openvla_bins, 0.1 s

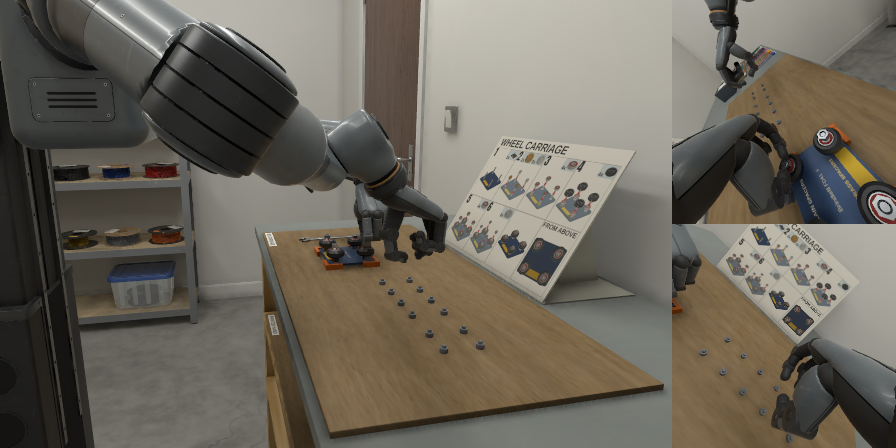R 123 60 800, 0 97 23, 93 -8 37, 8, tips 17 29 108, 25 64 109, 6 43 75, -13 40 66. L 67 48 1070, 0 97 25, -22 -24 95, 6, tips 16 -30 107, 25 -60 109, 6 -45 63, -14 -43 56. Base. Camera 1243, 0 -97 -23

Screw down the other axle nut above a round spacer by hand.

128 128 128 128 128 128 23 128 128 128 128 128 128 128 128 128 128 128 128 128 128 128 128 90 118 19 129 127 128 128 128 128 128 128 129 128 128 129 128 128 128
